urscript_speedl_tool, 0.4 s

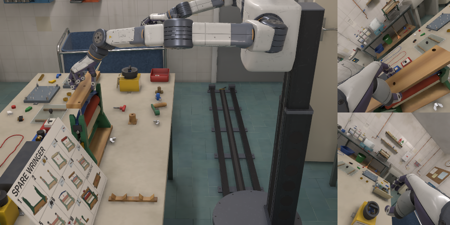R -116 549 2024, -49 87 7, -86 -50 12, 52, tips 15 13 124, 24 80 125, 7 80 125, -10 40 66, -22 39 59. L -344 598 1423, 0 100 0, 100 0 -5, 48, tips 15 -16 125, 24 -78 125, 6 -78 125, -10 -43 56, -22 -42 51. Base. Camera 882, -1 45 89, 100 2 0

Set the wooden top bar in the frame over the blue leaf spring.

speedl(in_tool([0.000, 0.000, 0.000, 0.00, 0.00, 0.00]), a=5) # right
rq_move(118) # right
set_thumb([0.000, 0.000, 0.000]) # right
set_index([0.000, 0.000, 0.000]) # right
set_middle([0.000, 0.000, 0.000]) # right
set_ring([0.000, 0.000, 0.000]) # right
set_little([0.000, 0.000, 0.000]) # right
speedl(in_tool([-0.002, -0.002, 0.027, -0.03, 0.02, -0.01]), a=5) # left
rq_move(167) # left
set_thumb([0.000, 0.000, 0.000]) # left
set_index([0.000, 0.000, 0.000]) # left
set_middle([0.000, 0.000, 0.000]) # left
set_ring([0.000, 0.000, 0.000]) # left
set_little([0.000, 0.000, 0.000]) # left
set_base([0.000, 0.000, 0.000])
